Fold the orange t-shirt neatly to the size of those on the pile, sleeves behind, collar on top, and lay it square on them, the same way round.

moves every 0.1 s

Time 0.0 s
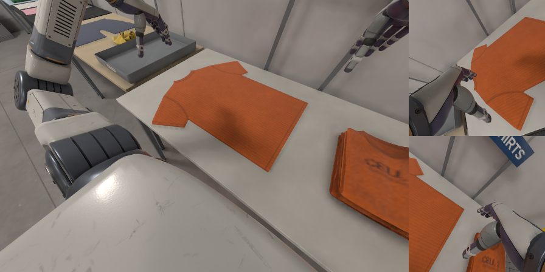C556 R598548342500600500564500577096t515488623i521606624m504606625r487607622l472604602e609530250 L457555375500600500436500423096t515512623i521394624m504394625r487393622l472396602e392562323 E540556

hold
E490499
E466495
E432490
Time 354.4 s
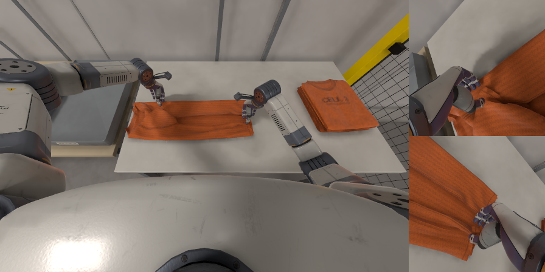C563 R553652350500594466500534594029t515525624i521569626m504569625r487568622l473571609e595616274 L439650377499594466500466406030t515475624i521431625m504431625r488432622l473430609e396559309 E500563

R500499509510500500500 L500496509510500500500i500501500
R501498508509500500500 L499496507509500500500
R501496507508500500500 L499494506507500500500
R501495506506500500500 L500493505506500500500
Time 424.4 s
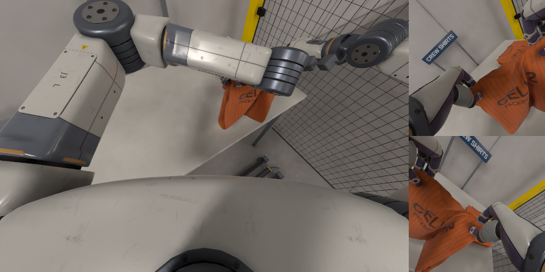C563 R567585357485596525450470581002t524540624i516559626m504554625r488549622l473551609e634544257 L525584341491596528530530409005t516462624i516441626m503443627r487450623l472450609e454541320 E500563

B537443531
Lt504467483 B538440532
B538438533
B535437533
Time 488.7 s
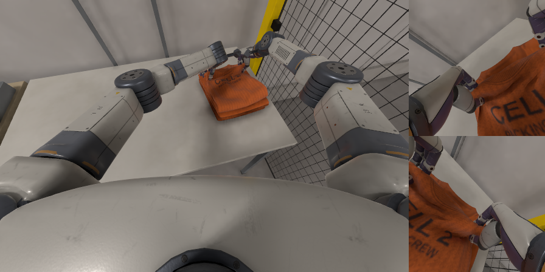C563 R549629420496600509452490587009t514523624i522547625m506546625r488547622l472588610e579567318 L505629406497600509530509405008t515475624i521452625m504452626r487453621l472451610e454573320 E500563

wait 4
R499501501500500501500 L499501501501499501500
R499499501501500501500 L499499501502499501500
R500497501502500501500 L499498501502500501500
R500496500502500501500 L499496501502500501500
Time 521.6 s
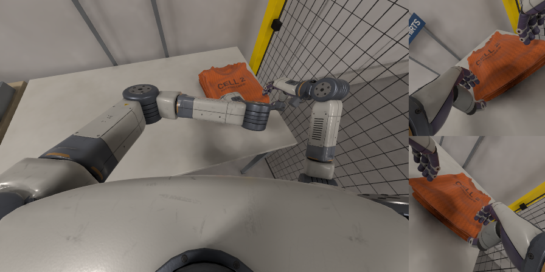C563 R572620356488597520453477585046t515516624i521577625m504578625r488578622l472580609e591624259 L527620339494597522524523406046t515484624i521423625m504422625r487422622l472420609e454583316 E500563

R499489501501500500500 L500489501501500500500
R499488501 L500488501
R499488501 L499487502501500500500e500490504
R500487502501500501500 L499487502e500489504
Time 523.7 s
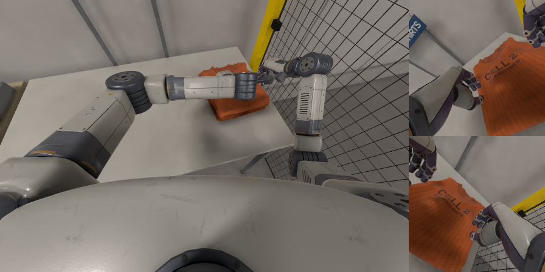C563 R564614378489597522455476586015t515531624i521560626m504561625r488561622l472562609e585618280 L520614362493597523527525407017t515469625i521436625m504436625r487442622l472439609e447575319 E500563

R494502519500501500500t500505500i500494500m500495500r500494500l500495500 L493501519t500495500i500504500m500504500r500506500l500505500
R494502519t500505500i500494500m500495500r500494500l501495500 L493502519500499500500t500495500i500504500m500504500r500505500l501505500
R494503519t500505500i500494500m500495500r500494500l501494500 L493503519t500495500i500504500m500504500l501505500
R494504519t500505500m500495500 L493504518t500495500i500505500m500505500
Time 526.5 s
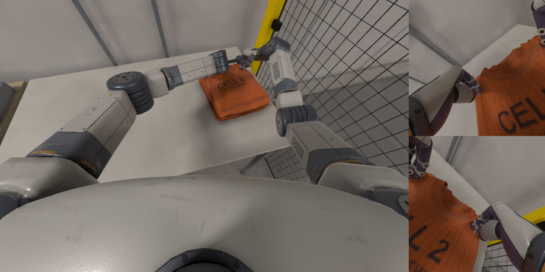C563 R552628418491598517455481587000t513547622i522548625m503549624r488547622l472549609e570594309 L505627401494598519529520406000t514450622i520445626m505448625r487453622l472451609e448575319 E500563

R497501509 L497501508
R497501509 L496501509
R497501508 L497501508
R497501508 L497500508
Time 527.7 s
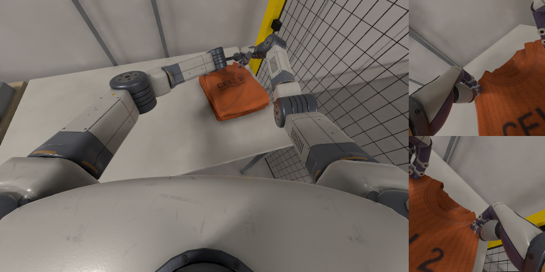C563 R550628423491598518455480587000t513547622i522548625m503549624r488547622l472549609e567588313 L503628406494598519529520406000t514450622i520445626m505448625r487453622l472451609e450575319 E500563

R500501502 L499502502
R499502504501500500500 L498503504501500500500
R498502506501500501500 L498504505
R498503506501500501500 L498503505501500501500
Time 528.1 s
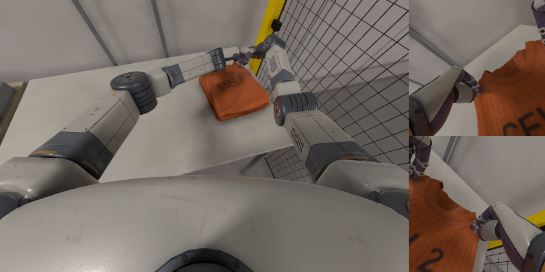C563 R550629424491598518455479587000t513547622i522548625m503549624r488547622l472549609e566586314 L503628407494598520529521407000t514450622i520445626m505448625r487453622l472451609e450575319 E500563

R498502506502500501500 L498503505502501501500
R498502505 L498502505
R498502505 L497502506501500500500
R497501506501500501500 L497501506501500500500
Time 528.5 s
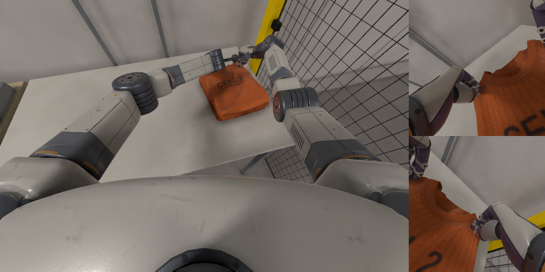C563 R549629426490597520456478587000t513547622i522548625m503549624r488547622l472549609e565583316 L502629409493597522528523407000t514450622i520445626m505448625r487453622l472451609e451575319 E500563

R497500506502499501500 L497501506502500501500
R498501506503500501500 L498501506503500501500
R498500507504500502500 L498501506504500501500
R498500507504500502500 L498500506504500501500
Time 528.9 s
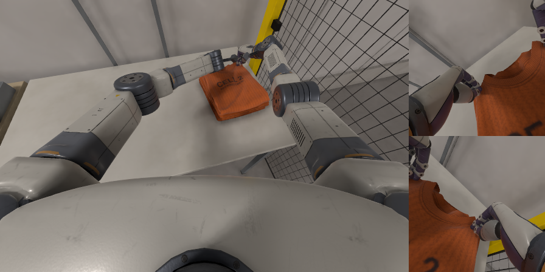C563 R548629429488596524456473586000t513547622i522548625m503549624r488547622l472549609e563579317 L501629412492596526528527408000t514450622i520445626m505448625r487453622l472451609e452576319 E500563

R498500506503500502500 L498500506504500501500
R498500505503500501500 L499500505504500501500
R499498504502500501500 L499498503
R499496503502500501500e500499500 L499496503
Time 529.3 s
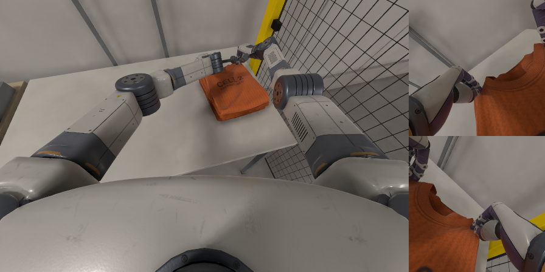C563 R547629431486595528456469584000t513547622i522548625m503549624r488547622l472549609e562574319 L500629414491595530527531409000t514450622i520445626m505448625r487453622l472451609e453576318 E500563

R499492502 L499492503501500500500
R500491501 L500490502501500501500
R500489501501500500500 L500488501501500501500e498492503
R500488501 L500488500e497491503
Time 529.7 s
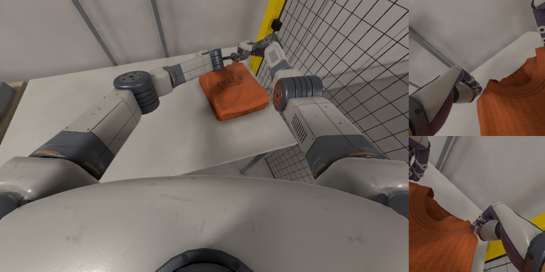C563 R547625432485595529456467584000t513547622i522548625m503549624r488547622l472549609e563576318 L500625415490594531527533409000t514450622i520445626m505448625r487453622l472451609e452574319 E500563

R500489500499500500500 L500488500
R501488500498500499500 L500489499498500499500
R501489498497500499500t503506498i499497498m501499499r500504500l500503500 L500489499497500499500t506473484r500496500l500496500
R501489497497500498500l500504500 L500488498497500499500
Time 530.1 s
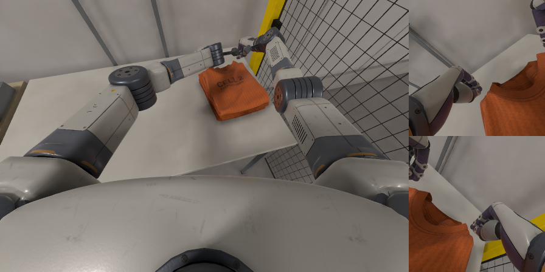C563 R547620431486595527456470585000t513546622i522549625m503549625r488548622l472550609e564576318 L500621414491595529527531409000t514450622i520445626m505448625r487452622l472450609e451571320 E500563

R501489496497500498500t504517493i498490495m501495498 L501488497497500499500t504480488i500516493m500506497
R501488496497500499500t505523489i498485494m501493497 L502488495496500499500t503488494i501511496m499504499
R502487495497500499500t503514493i498490496m500495498 L502488494496500499500t502497497i501506498m499501500
R502487494497500498500t501502498i497496498m500498499 L503487494497500499500t500504500i500502500m499499501
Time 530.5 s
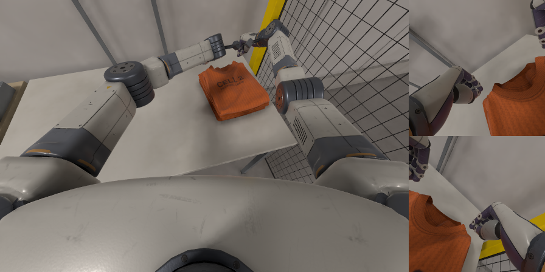C563 R548616429488597523456474586000t515550621i525547624m504550625r488551622l472553609e565577318 L501616412492597525528526407000t514451622i523446626m503448625r487449622l472447609e450569321 E500563

R503488492497500498500t499492502i497504501m500501500 L502487493497500499500
R503487492497500499500t501495502i500501501m501500500 L503487492497500499500m500499500
R504486491497500499500t501496501 L503487491497500499500
R503487491497500499500t500496501i500500501m500499500 L503487491497500499500
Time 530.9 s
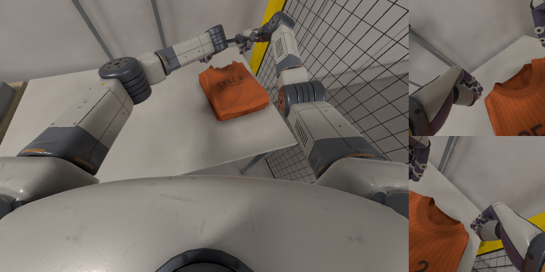C563 R549610426490598519455478587000t513548621i523550626m504551625r488551622l472553609e567579316 L502611409494598521528522407000t514455622i522447626m503447625r487449622l472447609e448566321 E500563

R502492494498500499500m499500500 L502491494m500501500
Rt500495500i500501500 Li499501499
L501500500499500500500t501498500m501501500
Rt500496501i501502501
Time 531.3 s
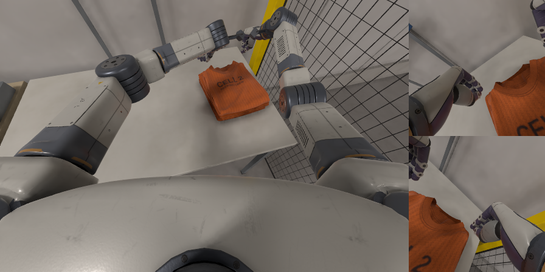C563 R550608424491598518455480587000t513546620i522548625m503550625r488551622l472553609e568580316 L502608408494598519528520406000t514455622i522447626m503447625r487449622l472447609e447565322 E500563

Rt500496501 Li500502500
R501497497t499492502i502508502m500505502r499504501l499503501 L500498497t501503501i500498501m500497501r500496500l499497501
R502492492501500501500t499475504i504523504m498520504r499517502l497515503 L500493492501500500500t500520503i501484503m500485502r499484502l496484503
R504489488t498458503i504541503m497538503r499536501l497531501 L501489488502501501500t501534503i503466502m500465502r499465501l498466501
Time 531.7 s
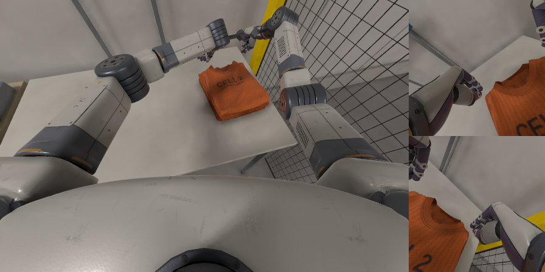C564 R550607423491598518455480587003t512538622i524554627m502557627r487556623l471558611e569582315 L503607406494598519528520406003t514460624i522442627m504443627r487444623l471442611e446565322 E500563

R504489487502500501500t500459500i502540501m500539499r500536499l501536497 L501488486502501501500t500541500i499464499m500465499r500464500l501467498e487494501
R504489487502501501500t501473499i499526499m502525497r501524498l502522496 L500489486502501501500r501475498l502479496
R505490486502501501500t502488499i497514497m503511497r501512498l502513496 L500489485t500516498i498489497m500489497r501488498l503491497
R505489486t502497500i497507498l502506498 L500490485501501500500t501505499i499496498r501495499l501493497
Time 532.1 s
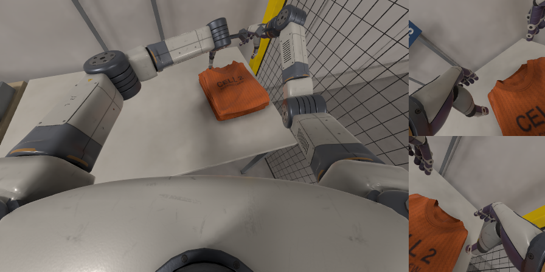C563 R552602418490597521456477587080t512498623i525592628m503594626r487592622l471590609e573588311 L503602401493597522527523406077t514499624i521407626m504408626r487408622l471411609e441563322 E500563

R505490486501500501500t501500500i497504498 L500490484501501500500r500497499
R505490486501500501500i499504498 L499490484502500501500
R504491486502500501500t501501501i499504498 L499491483502500501500
R505491486502500501500i500504498m500499500 L499492483501501501500
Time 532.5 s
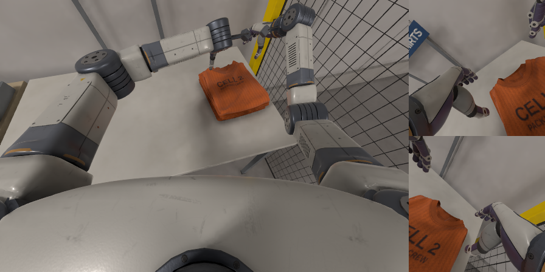C563 R554598412489597523457474586081t514498624i522592628m504595626r487595622l473594607e577593308 L503598394493597525526526407080t515500624i521405625m504406625r487405621l473408608e437563322 E500563

R506492485501501501500t501501501i499503498 L499492483501501500500
R505492484501501501500t501501500i500503497 L499492482501501500500e491495500
R505493484501501501500 L498493482502501501500
R505493484502500501500 L499493481502502501500
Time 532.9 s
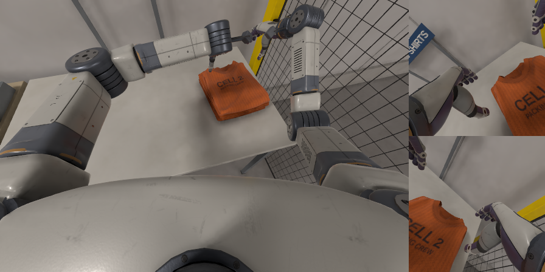C563 R556595406488596526458472586080t515499624i521593626m504594626r487595622l473594607e580597304 L502595387493596528524528407080t515500624i521405625m504406625r487405621l473408608e433561322 E500563

R505493485502500501500i500501499 L498493481
R505493484 L497493480501501500500
R506494484501501501500 L497494480501502501500
R506494483501501501500 L497494479502502501500
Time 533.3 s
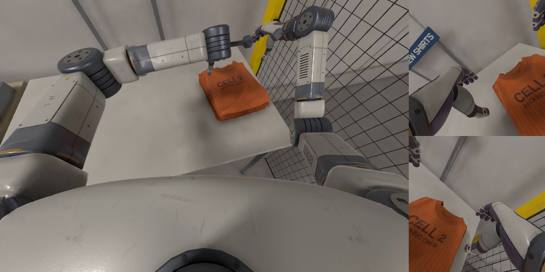C563 R558592400487595528459469586080t515499624i521594625m504594626r487595622l473594607e583600300 L501592379493595530522531407080t515500624i521405625m504406625r487405621l473408608e429561321 E500563

R506494483501501501500 L496494478
R505494483501501501500 L496494478501501500500e492495499
R506494483502501501500 L495494478501502501500
R505494482 L495494477502502501500
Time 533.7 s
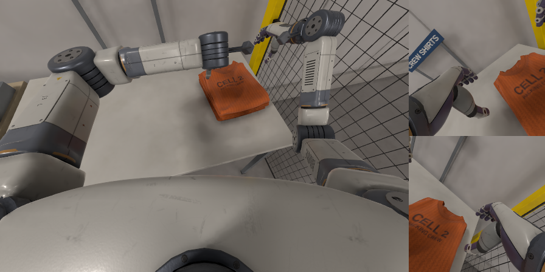C563 R560590393486594531461466586080t515499624i521594625m504594626r487595622l473594607e586604296 L499590370493594533519533408080t515500624i521405625m504406625r487405621l473408608e425560321 E500563

R506495482501500501500e504509490 L495495476
R506496482501500501500 L494496476501501500500
R506496482502501501500 L494496476501502500500
R506496481 L493496475502502501500
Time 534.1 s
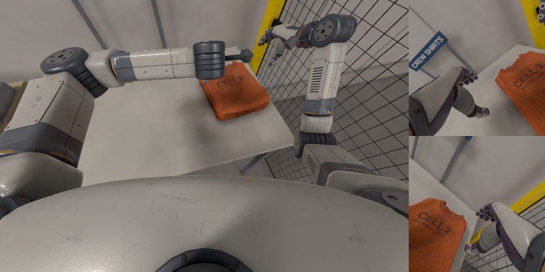C564 R562587385485593533462464585080t515499624i521594625m504594626r487595622l473594607e588607291 L497588360494593535517536408080t515500624i521405625m504406625r487405621l473408608e421561320 E500563

R506496481501501501500 L493496474502502501500
R506496481501500501500 L493496473e493496499
R507497480502501501500 L493496474501501500500e495493499
R505498484 L494497479501501501500e495490500
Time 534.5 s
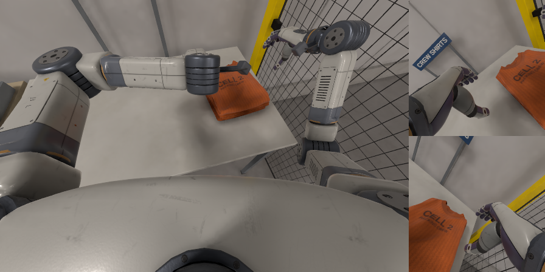C564 R565586377484592535463461585080t515499624i521594625m504594626r487595622l473594607e591610286 L494586350494592538515538409080t515500624i521405625m504406625r487405621l473408608e418559319 E500563

hold
R500500499
R500500501 L500501501500500500500
hold
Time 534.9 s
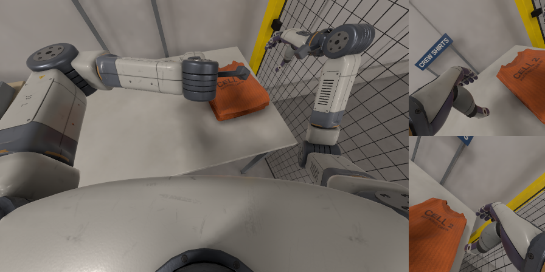C564 R565585375484592536464461585080t515499624i521594625m504594626r487595622l473594607e592611284 L493586347494592538514539409080t515500624i521405625m504406625r487405621l473408608e418558319 E500563

hold
hold
hold
hold
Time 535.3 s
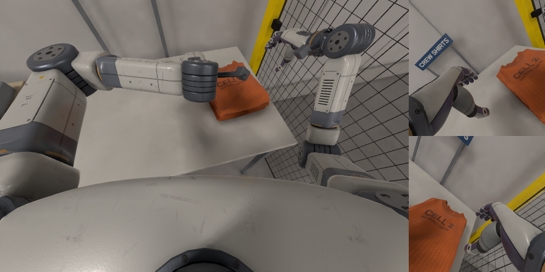C563 R565585375484592536464461585080t515499624i521594625m504594626r487595622l473594607e592611285 L493586347494592538514539409080t515500624i521405625m504406625r487405621l473408608e418558319 E500563

hold
hold
hold
hold
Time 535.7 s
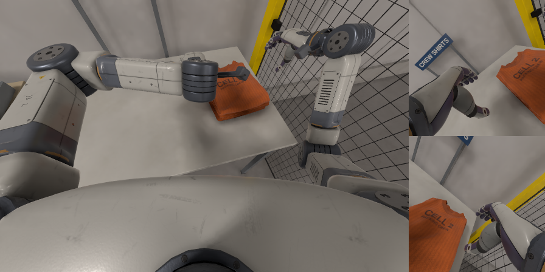C563 R565585375484592536464461585080t515499624i521594625m504594626r487595622l473594607e592611285 L493586347494592538514539409080t515500624i521405625m504406625r487405621l473408608e418558319 E500563

hold
hold
hold
hold
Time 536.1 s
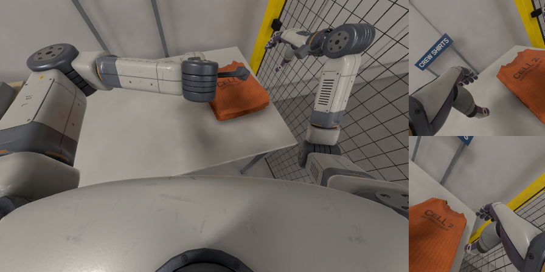C563 R565585375484592536464461585080t515499624i521594625m504594626r487595622l473594607e592611285 L493586347494592538514539409080t515500624i521405625m504406625r487405621l473408608e418558319 E500563

done
